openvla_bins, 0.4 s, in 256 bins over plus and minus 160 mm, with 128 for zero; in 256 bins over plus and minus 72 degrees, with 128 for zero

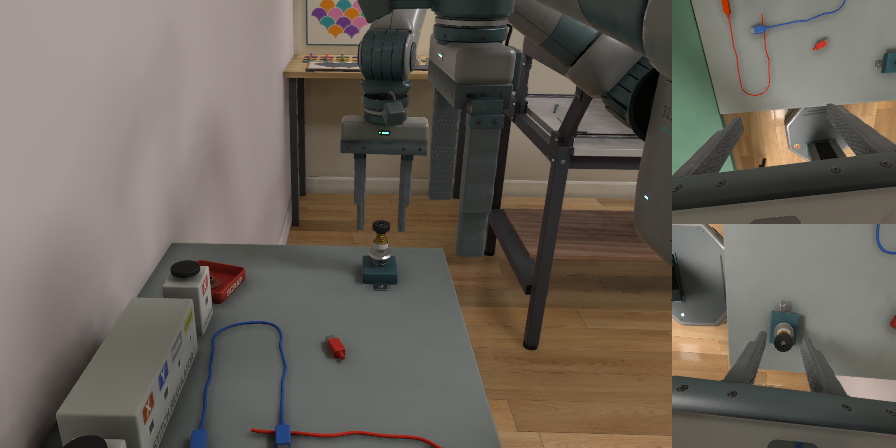R 72 -4 969, 0 92 40, -100 -4 8, 53. L 117 -11 600, 0 92 40, -3 -40 91, 128. Camera 483, 1 -92 -40

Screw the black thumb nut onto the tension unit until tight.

128 88 110 128 128 128 106 128 128 128 128 128 128 255
